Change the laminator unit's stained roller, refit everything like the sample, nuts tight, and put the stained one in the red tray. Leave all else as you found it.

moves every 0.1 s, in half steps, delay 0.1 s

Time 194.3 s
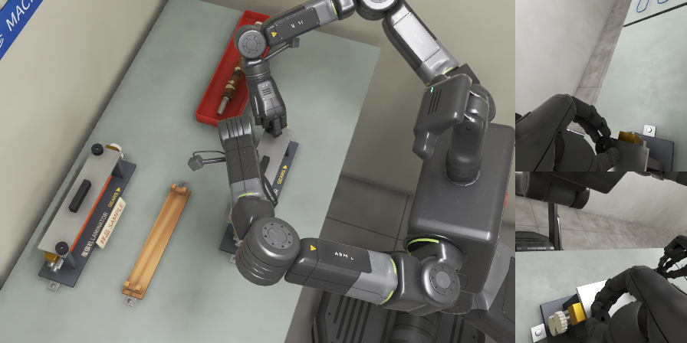C559 R518835487502600500540499408012t520535623i523557623m507566625r490542556l478542551e574771531 L505835420500600500459500591016t522468623i523438624m505436625r490457556l478458551e514772372

Rt495512496i501500500m499489496 Lt487474488i498511496m500516493
R494498494t497506498i499500500m500494498 Lt494487496i499504499m500509497
R494500494t500499500i499500500m500499500 Lt502501500i500498501m500501500
Ri499500500m500501500 Lt502502500i501497501m500500499
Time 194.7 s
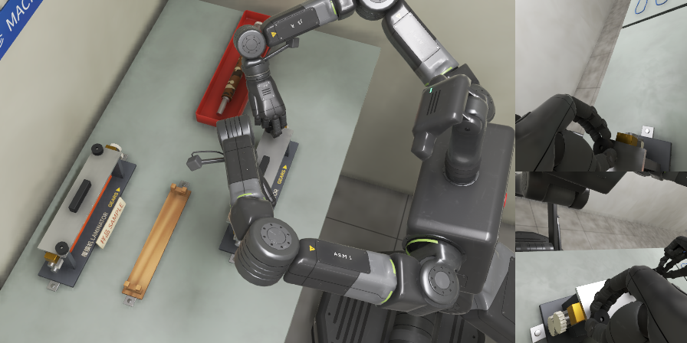C559 R518835486502600500540499408013t520534623i524557624m507566626r490542556l478542551e574771531 L504835420500600500460500591015t519468623i523441623m506435625r490457556l478458551e514772372

R494498494t499499500i500501500 Lt501502500i500497500m500499499
Rt499499500i500501500m500502500 L504498501t500502500i500497500m500499500
R496496495t498498500i499502500m500502500 L504496501t500502500i500497500m500498500
R499494496t496490500i500511500m500508499r500500503l501498502 L504494499t497511500i500489500m500492500r500501504l501502502
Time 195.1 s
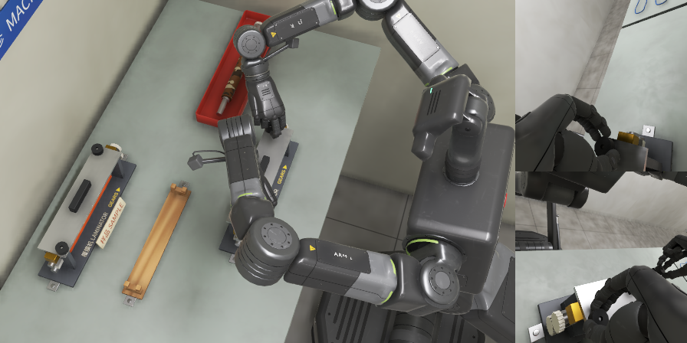C559 R517835486502600499540499408018t522531624i524560624m507568626r490542556l478542551e574771531 L505835420500600500460500592021t522471623i524436624m506433625r490457556l478458551e514772372

R499492496501496502500t494482500i500519500m500512499r500499504l500499503 L501492497500496500500t495514501i500482500m500487500l500501503
R501486497501490502500t494481500i500520500r501497504l501498506 L501484497500490500500t495512501i500487501m500490501r500502507l501502506
R501474497501482502500t497491500i500510500m499504500r500499505l500499504 L501472497500484500500i500495501l500501504e506486498
R503456501501474502500i500501500 L503456495500476500500t498502500m501499500r499499503e511472496
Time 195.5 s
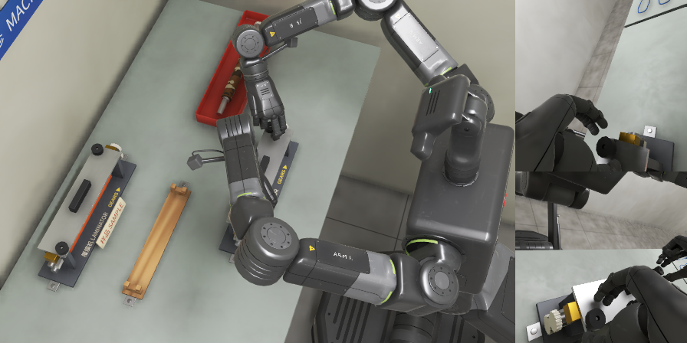C559 R517833486501600499542499409048t516516624i524578625m507579625r490541560l478540554e573770530 L505833420500600500457500590047t517483624i524420625m506421625r490458560l478460554e514772372

R503440503502466499500t500502500r500500504l500500502 L500440494500466500500r500500502l500500502e520456496
R505436509502462499500r500500502 L498436488500462500500t499501500r500500502e523452492
R506438513500460500500r500500502 L497438484500460500500l500500502e523454492
R507450515500462500500l501500501 L496450482500462500500r500501501e518468484
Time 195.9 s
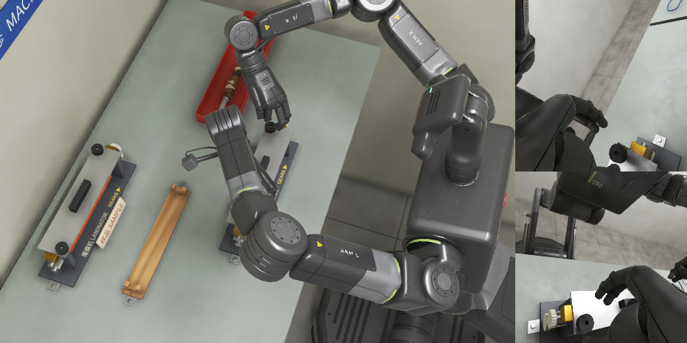C559 R517823487500600500561500421051t515514624i524579625m506579625r490540565l478540558e571767526 L505823419500600500439500579050t516485624i524421626m507420625r490459564l478460558e518764371

R506462513500466500500r500500501 L497462484500466500500r500501501e511480488
R506476511502476499500l500500501 L498476486500476500500e507488489
Le502498493
R502494499500496500500
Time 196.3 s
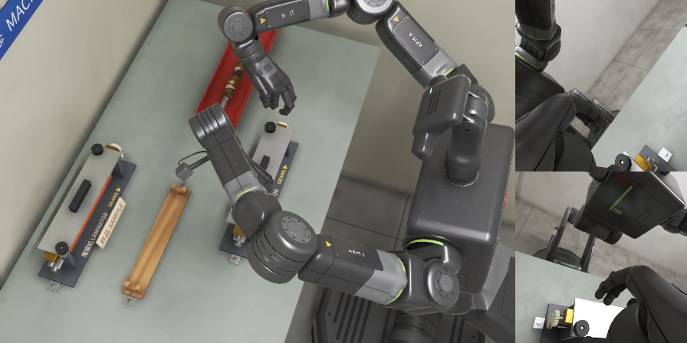C559 R518815490501600500578499437050t515514624i524579625m506579625r490541566l479539559e569765522 L504815416501600500422501563050t515486624i524421626m507420625r490460566l478460559e520758368

hold
hold
hold
hold
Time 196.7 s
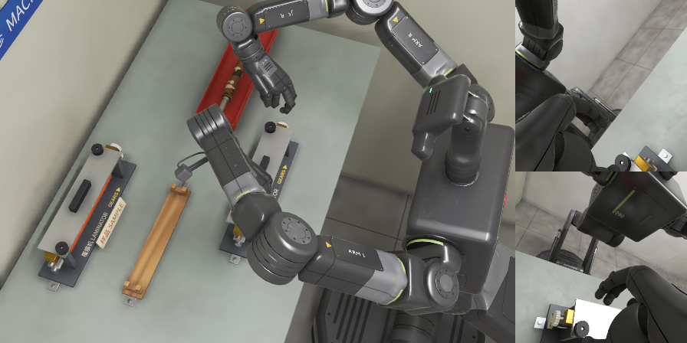C559 R518815490501600500579499438050t515514624i524579625m506579625r490541566l478539559e569765522 L504815416501600500422500562050t515486624i524421626m507420625r490460566l478460559e520758368

hold
hold
hold
hold
